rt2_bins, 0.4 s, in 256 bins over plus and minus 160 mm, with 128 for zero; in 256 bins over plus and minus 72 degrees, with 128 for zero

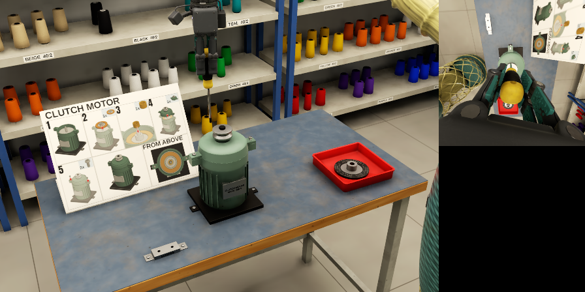R 781 23 433, 1 0 -100, 74 -67 1, 31. Base. Camera -16 837 882, 59 -63 -52, -74 -67 -3

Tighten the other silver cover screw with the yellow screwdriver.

0 108 87 128 127 128 206 252 128 128 128
